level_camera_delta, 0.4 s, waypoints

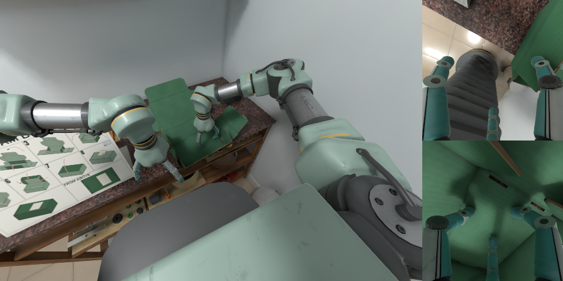R -31 558 460, 0 100 0, 56 -1 -83, 73, tips 0 -45 147, 39 22 147, -38 22 147. L -168 436 230, 0 100 4, 6 -4 100, 142, tips 0 82 147, 71 -41 147, -71 -41 147. Base. Head -24 51. Camera 1396, 0 78 62, 100 0 0

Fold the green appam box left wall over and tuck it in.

R502514499501500501503t500500499i499500501m492499502 L469512477501511500500t500501500i500500500m500500500 B500500500 E501500
